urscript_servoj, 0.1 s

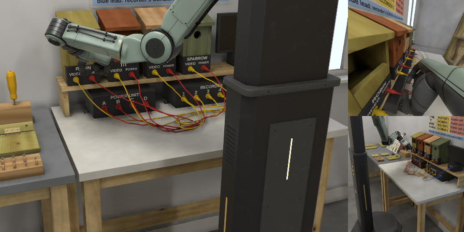R joints -48 29 69 -49 -110 137, 587 291 183, 49 -7 -87, -3 -100 6, 15, tips 22 32 129, 23 79 131, 8 53 82, -13 49 74. Torso joints 774. Base. Camera -967 624 630, 86 -35 -36, -38 -93 1
servoj([-0.8451, 0.5077, 1.2095, -0.8633, -1.9116, 2.3886])
rq_move(221)
set_thumb([0.022, 0.032, 0.129])
set_index([0.023, 0.079, 0.131])
set_middle([0.008, 0.053, 0.082])
set_ring([-0.013, 0.049, 0.074])
set_torso([0.774])
set_base([0.000, 0.000, 0.0000])

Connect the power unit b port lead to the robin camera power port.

servoj([-0.9045, 0.3955, 1.4102, -0.9046, -1.9358, 2.3456])
rq_move(190)
set_thumb([0.021, 0.021, 0.132])
set_index([0.021, 0.089, 0.130])
set_middle([0.008, 0.053, 0.087])
set_ring([-0.013, 0.048, 0.078])
set_base([0.000, 0.000, -0.0004])
